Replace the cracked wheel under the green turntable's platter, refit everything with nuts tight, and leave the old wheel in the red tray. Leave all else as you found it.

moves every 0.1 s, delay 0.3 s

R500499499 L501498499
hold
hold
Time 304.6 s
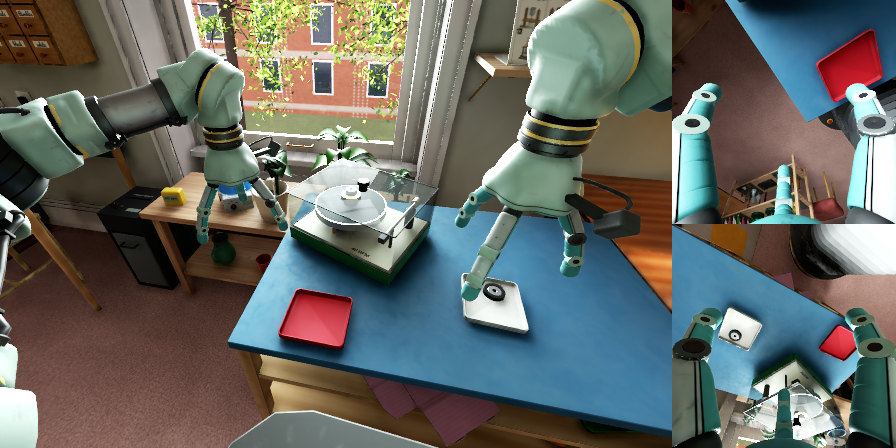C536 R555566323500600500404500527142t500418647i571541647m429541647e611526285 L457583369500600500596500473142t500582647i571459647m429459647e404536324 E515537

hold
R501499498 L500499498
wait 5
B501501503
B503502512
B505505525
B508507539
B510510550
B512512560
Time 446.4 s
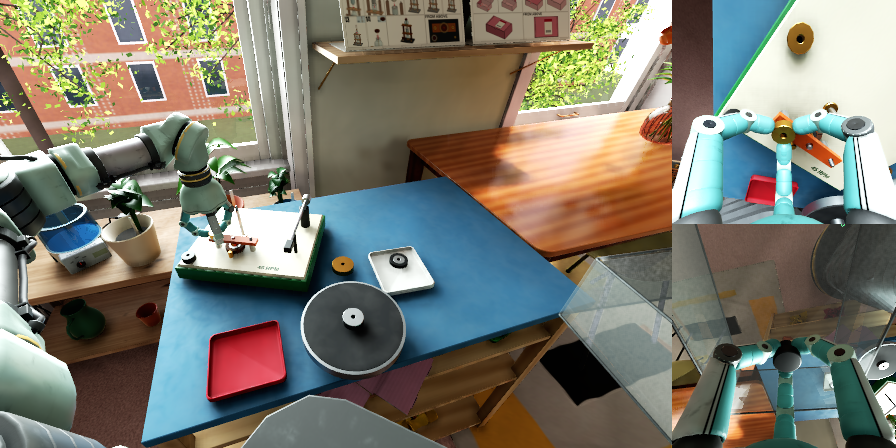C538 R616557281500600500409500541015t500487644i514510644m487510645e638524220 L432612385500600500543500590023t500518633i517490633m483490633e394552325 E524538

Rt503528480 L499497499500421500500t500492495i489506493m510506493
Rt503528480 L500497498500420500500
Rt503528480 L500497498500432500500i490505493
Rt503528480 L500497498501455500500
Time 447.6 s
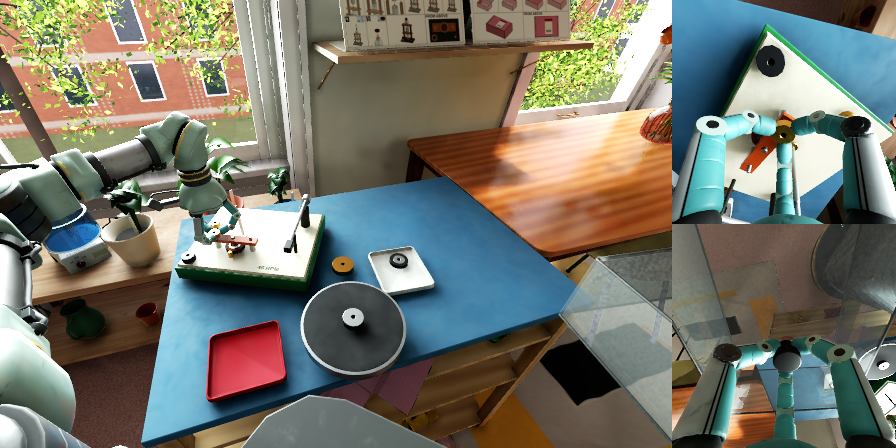C538 R616557281500600500409500541015t500487644i514510644m487510645e638524219 L431612385500600500416500554020t500518632i516491632m484491632e393555325 E524538

Rt503528480 L500498499501536500500t500503500i502499500m498499500
Rt503528480 L500499499500556500500t500503499i503499499m498499499
Rt503528480 L500500499500570500500
Rt503528480 L500500499500575500500
Rt503528480 L500499499500578500500t500501500m499499500
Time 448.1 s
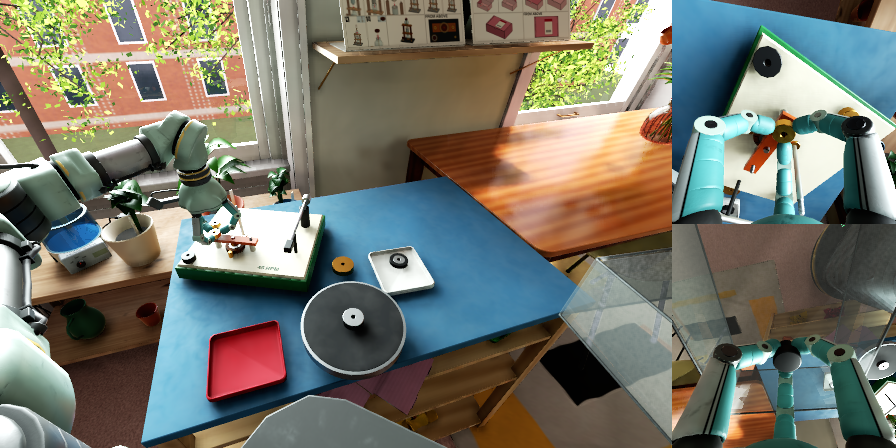C538 R616557281500600500409500541015t500487644i514510644m487510645e638524220 L431612385500600500423500563024t500520633i517490633m482490633e393555325 E524538

Rt503528480 L499499499500578500500
Rt503528480 L499499498500579500500i500499501e503491502
Rt503528480 L500499498500554500500t500495501i496502501m504502501
Rt503528480 L500499499500511500500
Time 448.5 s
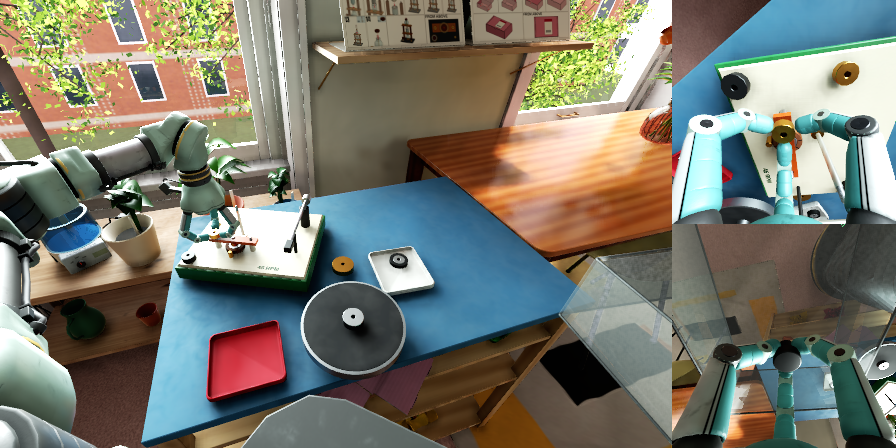C538 R616557281500600500409500541015t500487644i514510644m487510645e638524220 L432612385500600500486500599028t500522632i519489632m481489632e393553325 E524538

Rt503528480 L500498499500467500500t500495500i495503500m504502500
Rt503528480 L499498499500439500500t500501500i499500500m505503500
Rt503528480 L499497499500427500500t500499498i496502497m503502498
Rt503528480 L499497498500423500500t500495496i492504494m506504495
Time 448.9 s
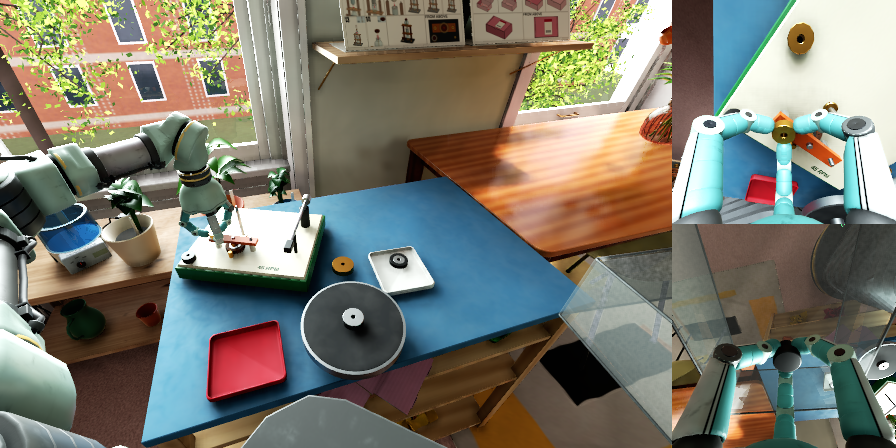C538 R616557281500600500409500541015t500487644i514510644m487510645e638524220 L432612385500600500543500590023t500519633i517490633m483490633e394551325 E524538

Rt503528480 L499498499500421500500t500491495i489506492m510505492
Rt503528480 L500498499500420500500i489506493
Rt503528480 L500498499500432500500
Rt503528480 L500498499500455500500m510505493
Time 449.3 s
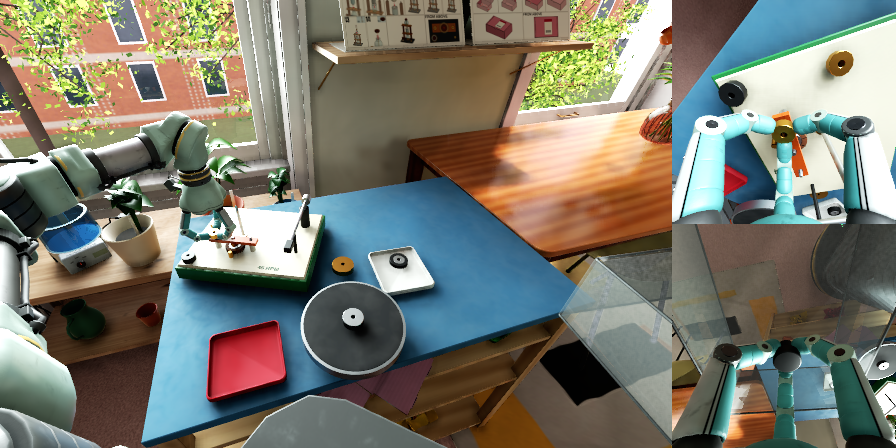C538 R616557281500600500409500541015t500487644i514510644m487510645e638524220 L431612385500600500482500598021t500519632i516491632m484492633e393553325 E524538

Rt503528480
Rt503528480 L500498499500491500500
Rt503528480 Lt500496498i493505496m507503496
Rt503528480
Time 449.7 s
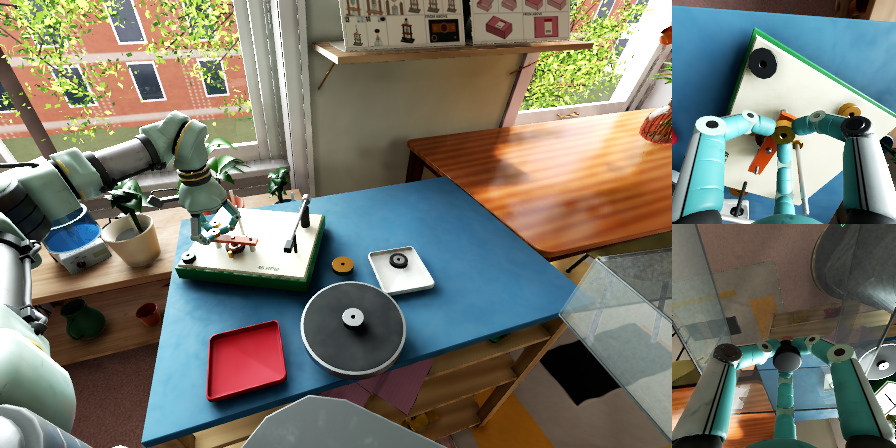C538 R616557281500600500409500541015t500487644i514510644m487510645e638524220 L431612385500600500421500561020t500518632i516491632m485492632e393555325 E524538

Rt503528480
Rt503528480 L499497499
Rt503528480 L499493498
Rt503528480 L499485498
